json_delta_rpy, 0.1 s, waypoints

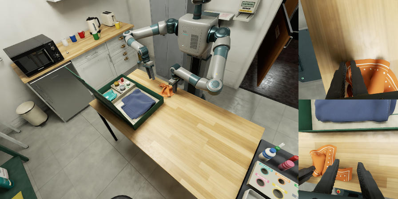R 500 -158 132, 6 31 -95, -16 -94 -31, 45. L 424 52 13, 0 0 -100, 100 -5 0, 13. Base. Camera 1238 583 978, -45 -50 -74, -66 74 -11

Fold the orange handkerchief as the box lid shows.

{"right": {"position": {"x": 0.2, "y": 0.0, "z": 0.0}, "rotation": {"roll": 0.0, "pitch": 0.4, "yaw": 0.6}}, "left": {"position": {"x": 3.5, "y": -0.1, "z": -1.3}, "rotation": {"roll": 0.0, "pitch": 0.0, "yaw": -0.6}}, "base": {"forward": -0.4, "left": 0.4, "turn_left": 0.0}}
